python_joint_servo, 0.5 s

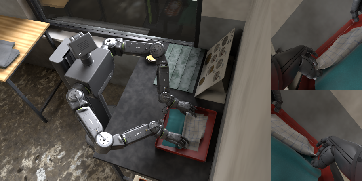R joints 79 36 -102 89 9 -48 92, 680 -138 35, 47 3 -88, 88 6 47, 32, tips 8 17 104, 18 76 105, 3 48 105, -11 48 102, -23 78 90. L joints 90 18 -119 86 18 -63 111, 666 52 35, 47 3 -88, -88 -6 -47, 33, tips 8 -17 104, 18 -76 105, 3 -48 105, -11 -48 102, -23 -75 92. Torso joints 637. Base. Camera 851 -691 1422, -34 47 -81, 90 42 -14
right.servo_j([1.387, 0.637, -1.780, 1.557, 0.151, -0.836, 1.612])
right.gripper.move(0.032)
right.move_thumb(0.008, 0.017, 0.104)
right.move_index(0.018, 0.076, 0.105)
right.move_middle(0.003, 0.048, 0.105)
right.move_ring(-0.011, 0.048, 0.102)
right.move_little(-0.023, 0.078, 0.090)
left.servo_j([1.577, 0.311, -2.070, 1.504, 0.309, -1.101, 1.934])
left.gripper.move(0.033)
left.move_thumb(0.008, -0.017, 0.104)
left.move_index(0.018, -0.076, 0.105)
left.move_middle(0.003, -0.048, 0.105)
left.move_ring(-0.011, -0.048, 0.102)
left.move_little(-0.023, -0.075, 0.092)
torso.move(0.637)
base.move(0.000, 0.000, 0.000)

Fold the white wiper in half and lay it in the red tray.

right.servo_j([1.409, 0.694, -1.771, 1.684, 0.167, -0.906, 1.598])
right.move_thumb(0.008, 0.018, 0.104)
left.servo_j([1.611, 0.349, -2.055, 1.625, 0.320, -1.177, 1.931])
left.gripper.move(0.032)
left.move_little(-0.023, -0.078, 0.090)
